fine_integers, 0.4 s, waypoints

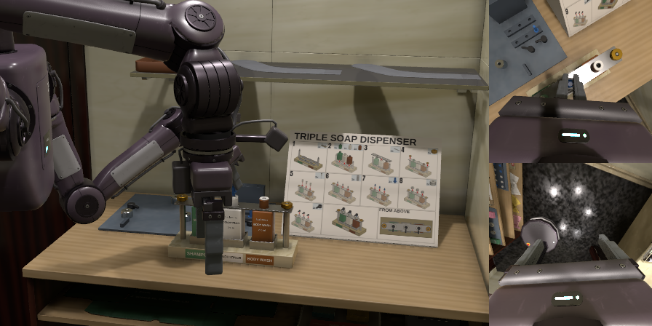R 391 -470 368, 0 0 -100, 0 -100 0, 110. L 542 331 194, 41 27 -87, 55 -84 0, 9. Base. Camera 304 -1304 721, 15 95 -28, 99 -16 1
39063,-46953,36751,-31395,-25,59,11000,54196,33097,19368,-27833,-8328,-7326,869,0,0,0

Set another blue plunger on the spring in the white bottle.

38970,-47040,36750,-31391,-23,53,11000,54124,33065,18367,-27825,-8321,-7361,861,16,0,4
